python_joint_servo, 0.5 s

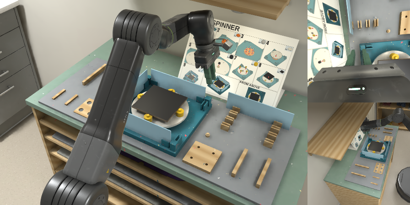R joints -7 59 45 -15 79 100, 748 -38 145, 0 -25 -97, -100 0 0, 22. Torso joints 494. Base. Camera -214 -396 888, 64 41 -65, 53 -85 -1
arm.servo_j([-0.118, 1.025, 0.783, -0.256, 1.370, 1.744])
arm.gripper.move(0.022)
torso.move(0.494)
base.move(0.000, 0.000, 0.000)

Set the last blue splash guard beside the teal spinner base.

arm.servo_j([0.055, 1.094, 0.661, -0.304, 1.373, 1.576])
